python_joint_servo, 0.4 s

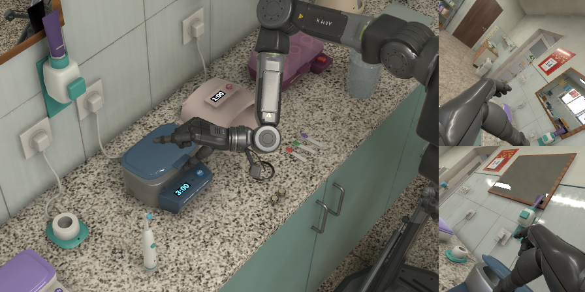R joints 2 83 -48 111 -38 -86 129, 387 -578 979, 58 -60 -55, 38 -39 84, 73, tips 16 -14 123, 16 105 124, 6 43 74, -9 40 67, -21 39 59. L joints 67 26 -17 124 60 -76 109, 418 38 1419, 9 -99 -9, -100 -9 1, 96, tips 15 12 123, 21 -106 124, 4 -106 125, -13 -107 122, -28 -104 102. Torso joints 371. Camera 1201 231 2270, -52 -42 -74, -65 76 1
right.servo_j([0.031, 1.443, -0.844, 1.942, -0.661, -1.496, 2.260])
right.gripper.move(0.073)
right.move_thumb(0.016, -0.014, 0.123)
right.move_index(0.016, 0.105, 0.124)
right.move_middle(0.006, 0.043, 0.074)
right.move_ring(-0.009, 0.040, 0.067)
right.move_little(-0.021, 0.039, 0.059)
left.servo_j([1.164, 0.455, -0.302, 2.169, 1.053, -1.322, 1.896])
left.gripper.move(0.096)
left.move_thumb(0.015, 0.012, 0.123)
left.move_index(0.021, -0.106, 0.124)
left.move_middle(0.004, -0.106, 0.125)
left.move_ring(-0.013, -0.107, 0.122)
left.move_little(-0.028, -0.104, 0.102)
torso.move(0.371)

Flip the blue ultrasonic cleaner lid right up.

right.servo_j([0.030, 1.653, -0.824, 2.014, -0.561, -1.470, 2.342])
right.gripper.move(0.070)
right.move_thumb(0.014, -0.011, 0.123)
right.move_index(0.015, 0.106, 0.124)
right.move_middle(0.006, 0.043, 0.075)
left.servo_j([1.165, 0.453, -0.305, 2.169, 1.051, -1.323, 1.897])
